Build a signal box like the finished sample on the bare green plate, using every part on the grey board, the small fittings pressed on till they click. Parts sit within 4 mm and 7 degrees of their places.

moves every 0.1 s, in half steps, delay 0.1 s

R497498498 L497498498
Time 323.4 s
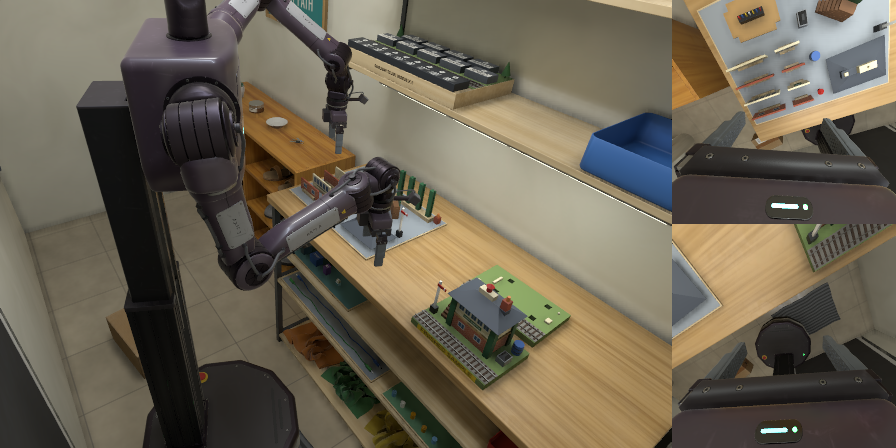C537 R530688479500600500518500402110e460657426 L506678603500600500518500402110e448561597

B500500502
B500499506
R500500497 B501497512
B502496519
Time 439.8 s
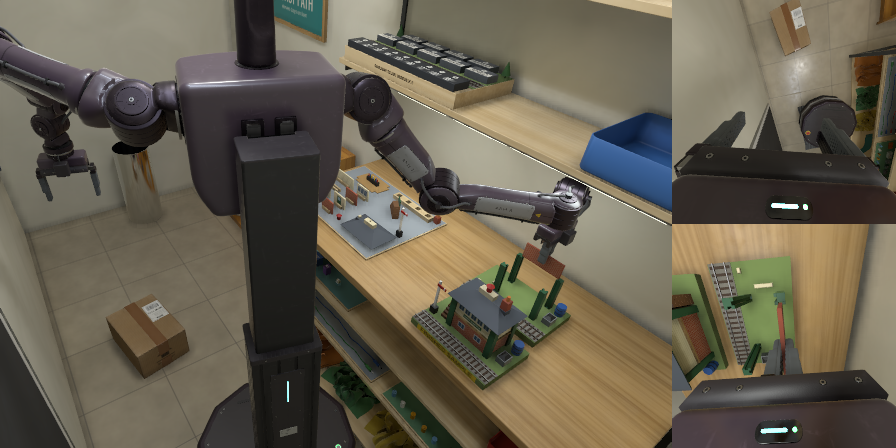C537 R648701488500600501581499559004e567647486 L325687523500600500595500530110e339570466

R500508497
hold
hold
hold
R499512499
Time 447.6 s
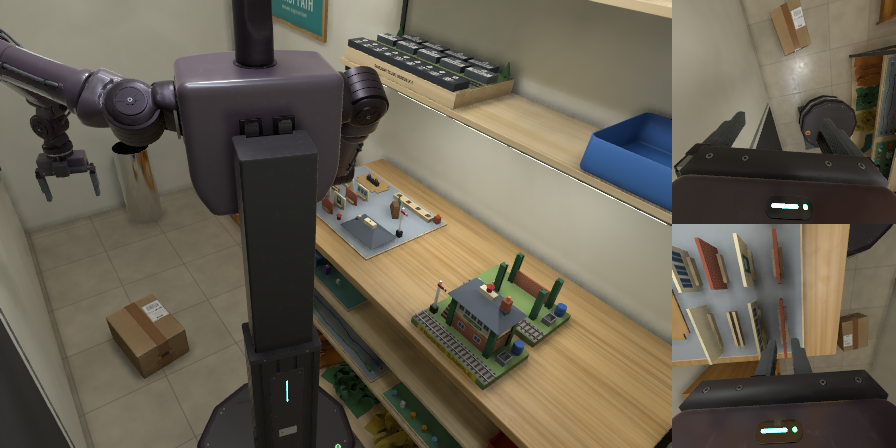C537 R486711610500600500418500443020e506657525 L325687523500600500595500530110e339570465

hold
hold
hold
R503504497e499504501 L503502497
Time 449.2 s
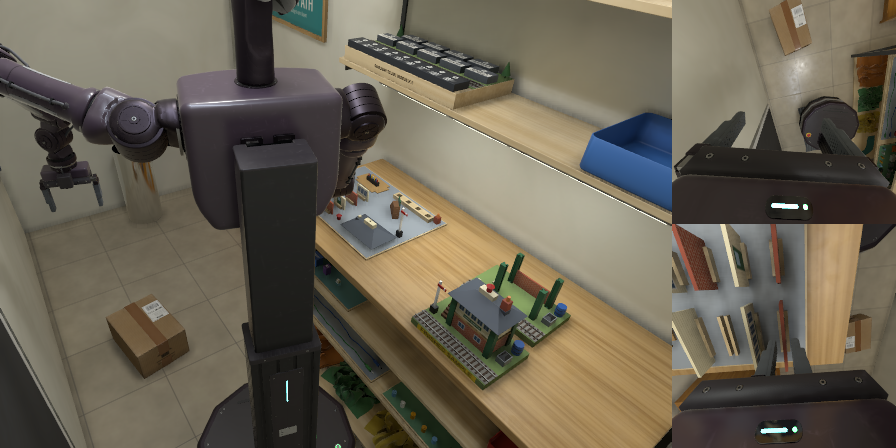C537 R486720610500600500418500443020e506666524 L325696523500600500595500530110e339578465

L503498497
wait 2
R503512500
R503524500500502497500
R501532499
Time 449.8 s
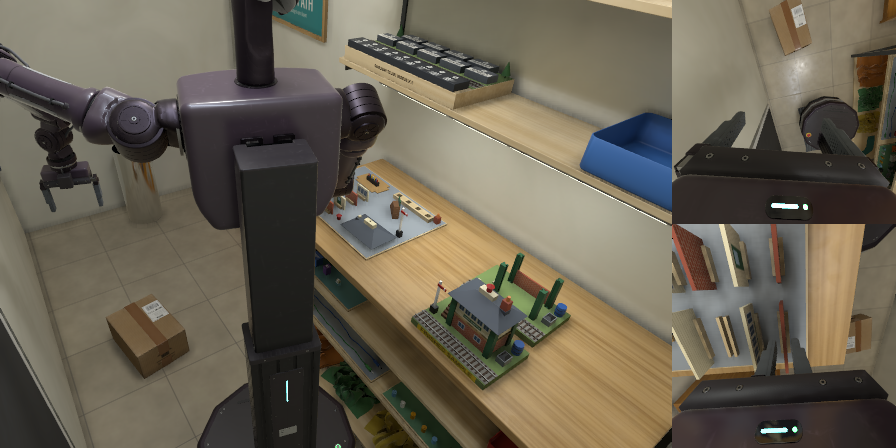C537 R486723611501600500418500443020e506666525 L325696523500600500595500530110e339578465

R503534497500500500500
R503526497
R501514499
hold
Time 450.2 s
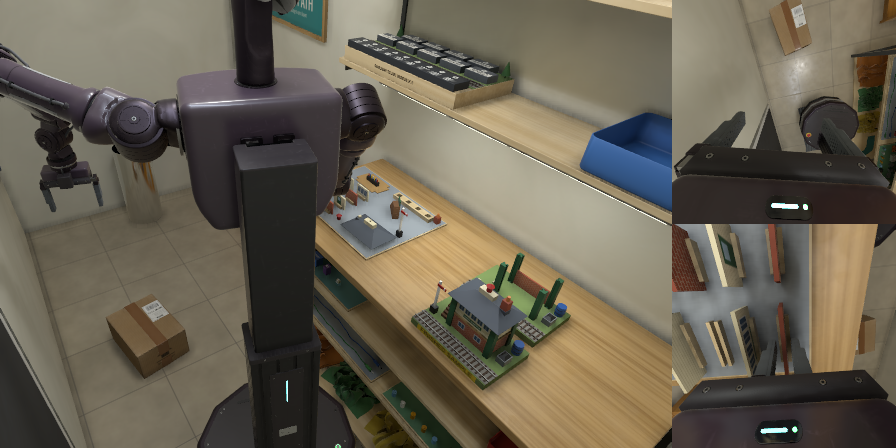C537 R486728611501600500418500443020e504665524 L325696523500600500595500530110e339578465

R503500497
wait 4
R504498499
hold
hold
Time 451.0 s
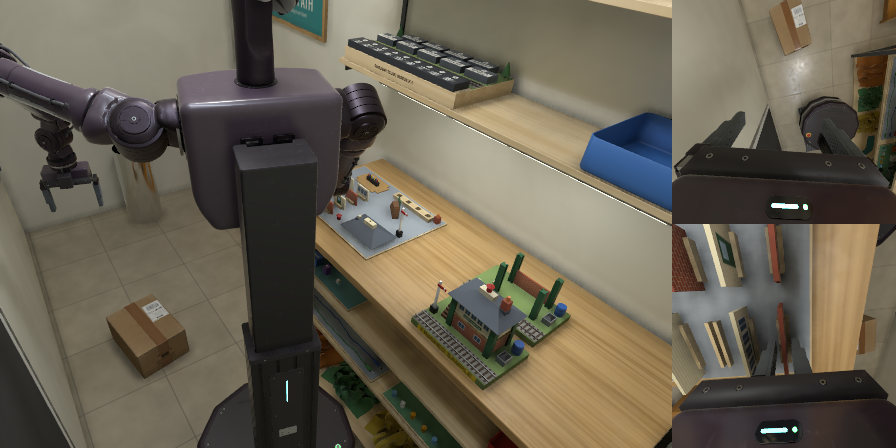C537 R486729611501600500418501443020e504665524 L325696523500600500595500530110e339578465

hold
R503498497500500500480
hold
hold
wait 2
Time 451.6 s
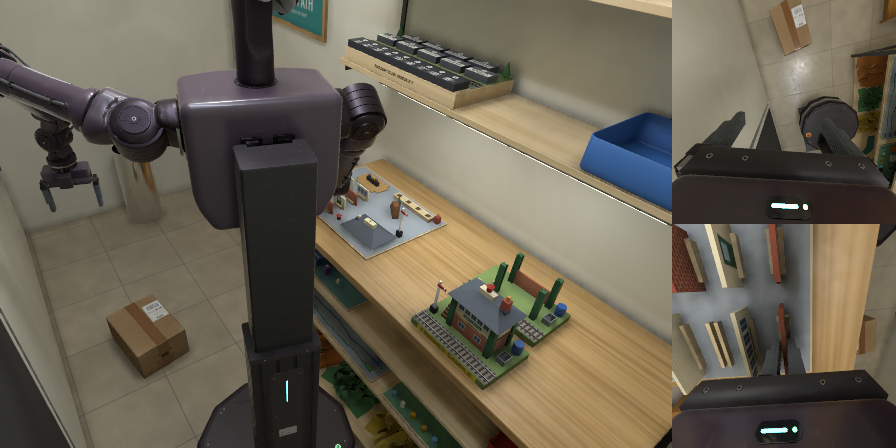C537 R486728610501600500418501443004e504665524 L325696523500600500595500530110e339578465

hold
R503490500
R503472500501500501500
R510454502503492500500
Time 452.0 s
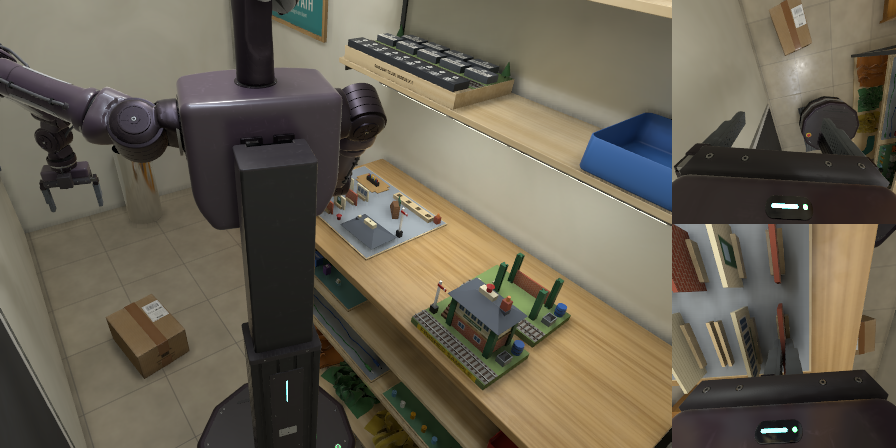C537 R487725611500600500418500442004e504666524 L325696523500600500595500530110e339578465

R523442501506478500500
R531438501507468502500
R538440503507466502500
R544454503507466499500
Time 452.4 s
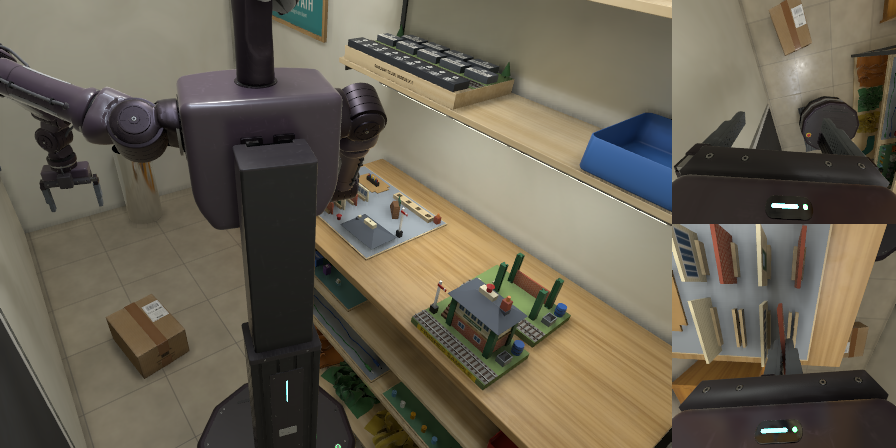C537 R492713612499600505432503427004e511667522 L325696523500600500595500530110e339578465

R547476501506466497500
R554488499507464496500
R560492497509464498500
R565492494507464496500
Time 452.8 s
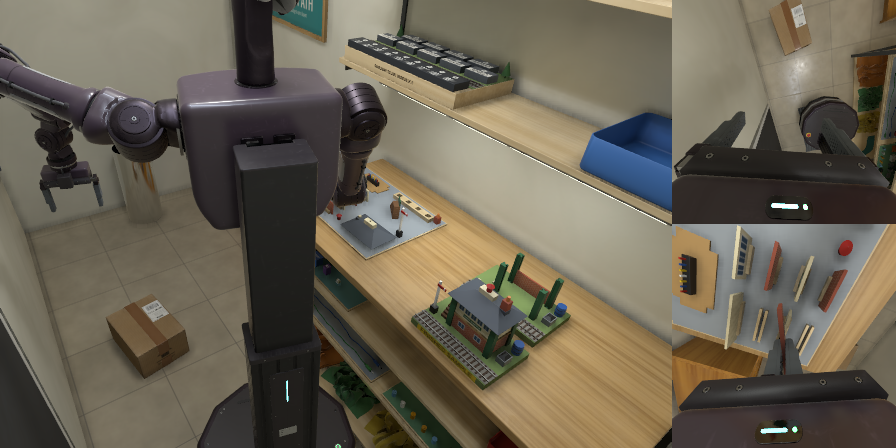C537 R504709612500599511454509412004e515670518 L325696523500600500595500530110e339578465

R568490494509464495500
R572490493507466493500
R574490489506466492500
R578490488507466490500
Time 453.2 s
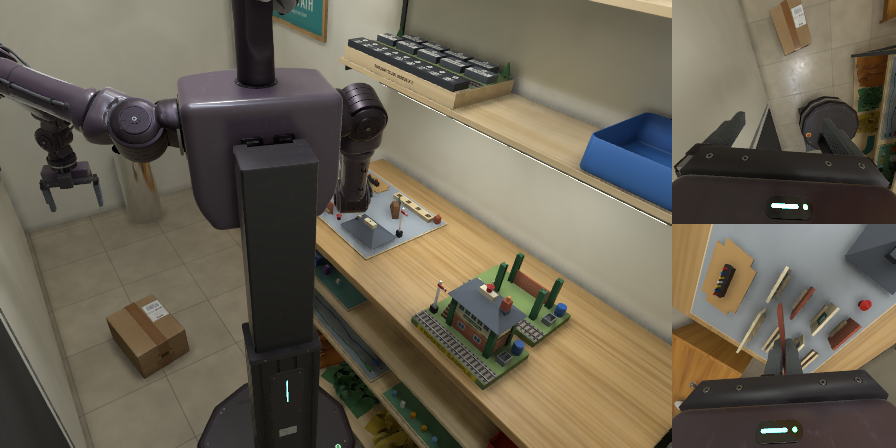C537 R519707610501599516480516403004e519672513 L325696523500600500595500530110e339578465

R581490485506466489500
R583490484506466489500
R584488480505466487500
R585488477503466486500
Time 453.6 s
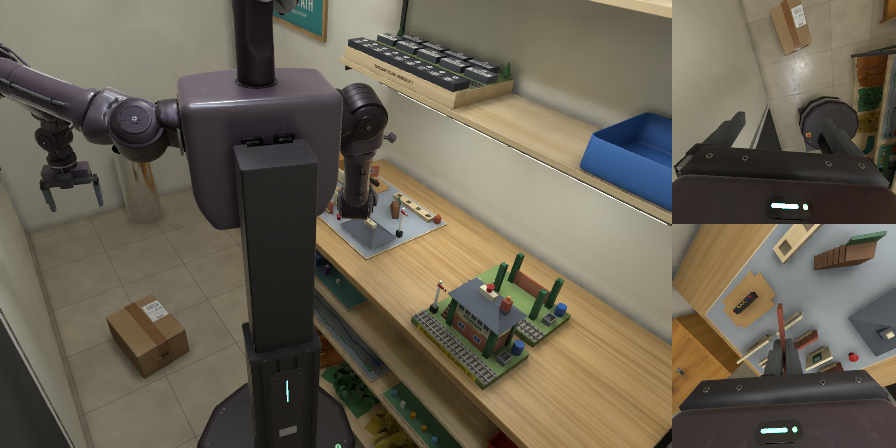C537 R537705607504598522508521403004e521673508 L325696523500600500595500530110e339578465

R589490476503466486500
R589488473502466485500
R589488470501466483500
R589488467501468483500
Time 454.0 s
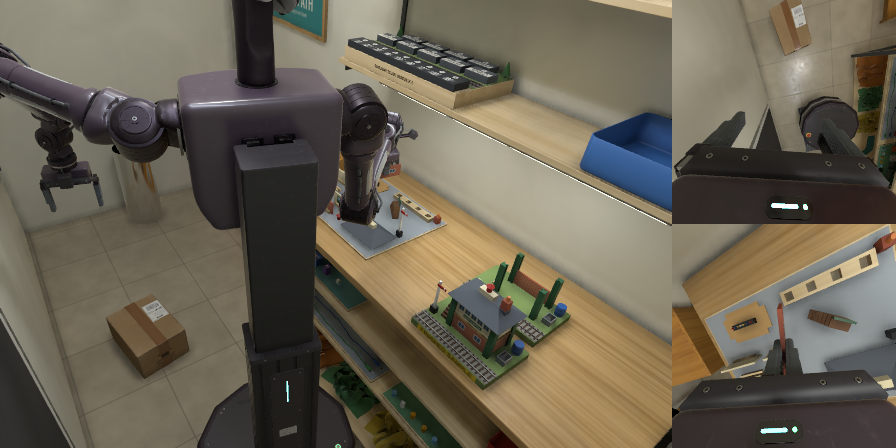C537 R557702601509596525536520409004e523674505 L325696523500600500595500530110e339578465

R588490463499468484500
R588490460498468483500
R587490458497468481500
R586492454494468481500
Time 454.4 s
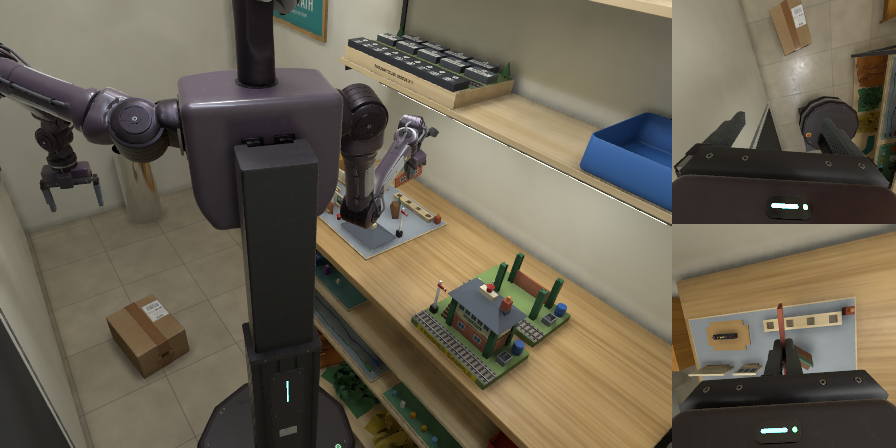C537 R578700592516595527563511423004e524674503 L325696523500600500595500530110e339578465

R586492451494468481500
R584492447492468483500
R582492444491470481500
R578494440489470483500
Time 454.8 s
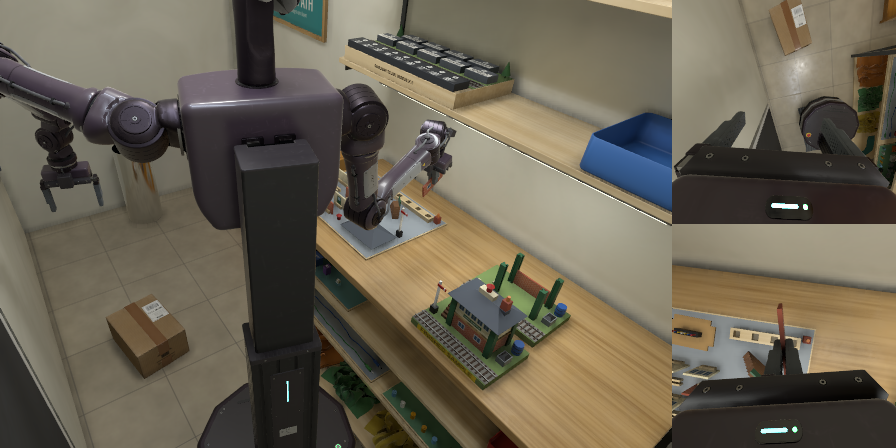C537 R594699582522594526578499438004e527674502 L325696523500600500595500530110e339578465

R576492435489470483500
R574492432488470484500
R571492429485470484500
R567494425485470484500
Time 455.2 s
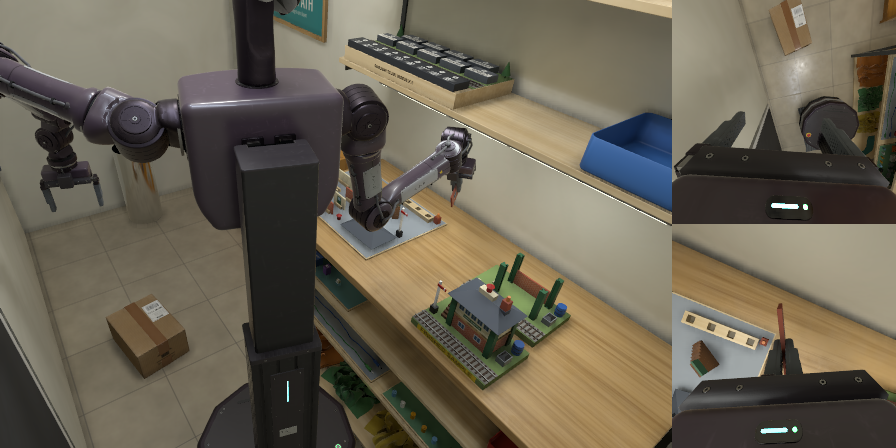C537 R611697567528593523590483459004e531674501 L325696523500600500595500530110e339578465

R564494422485470484500
R559492419484470485500e524494494
R555492415481470488500
R549492409482472489500
